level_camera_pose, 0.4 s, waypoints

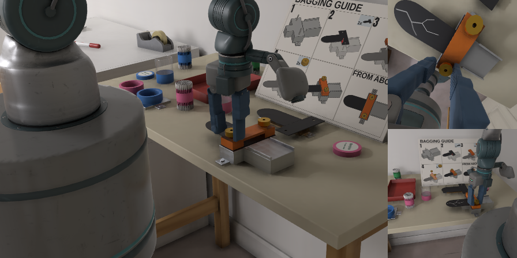R 64 450 994, 0 100 0, 77 0 -64, 35. Camera 514, -2 40 92, 100 6 0
R516612499500600500577500436035

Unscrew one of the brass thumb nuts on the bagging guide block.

R516612498500600500574500433015
